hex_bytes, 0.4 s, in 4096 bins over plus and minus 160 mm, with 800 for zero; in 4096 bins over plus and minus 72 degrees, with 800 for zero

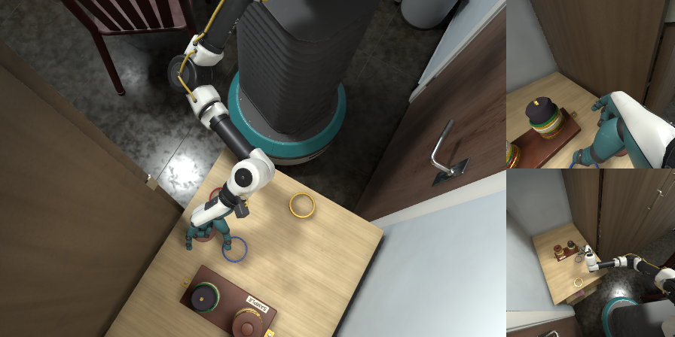R -101 1000 56, 1 70 -71, -100 0 -1, 55, tips 15 -1 125, 15 95 126, 6 44 74, -10 40 66, -22 39 59. Base. Camera 1080, 1 97 25, 100 -1 0

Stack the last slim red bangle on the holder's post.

4827645C67C57F18386DB800800800800800800800800800800800800800800800800800800
